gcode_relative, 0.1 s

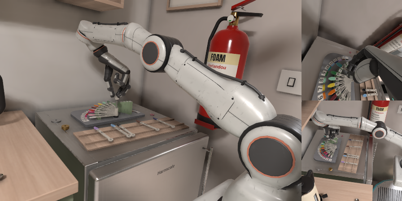R 760 -32 113, 0 0 -100, -34 -94 0, 5, tips 21 53 177, 33 78 178, 9 79 178, -14 61 79, -31 59 72. Base. Camera -49 430 321, 74 -63 -24, -62 -78 11

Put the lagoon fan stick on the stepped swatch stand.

G91 G1 X-0.6 Y0.5 Z0.1 A0.0 B0.0 C0.0 S0.0
